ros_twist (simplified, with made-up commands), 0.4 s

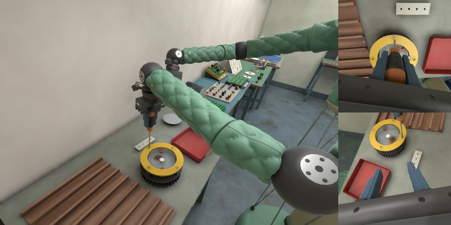R 833 -241 266, 8 70 -71, 99 -10 0, 50. L 897 -41 225, 0 0 -100, -76 -65 0, 27. Base. Camera 841 551 658, -2 -85 -53, -100 -3 9

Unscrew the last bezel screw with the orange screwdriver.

right_twist: {linear: {x: -0.001, y: 0.000, z: 0.001}, angular: {x: 0.00, y: 0.00, z: 0.00}}
right_gripper: {position: 0.050}
left_twist: {linear: {x: 0.000, y: 0.000, z: -0.015}, angular: {x: -0.01, y: -0.01, z: 0.35}}
left_gripper: {position: 0.000}
cmd_vel: {linear: {x: 0.000, y: 0.000}, angular: {z: 0.000}}
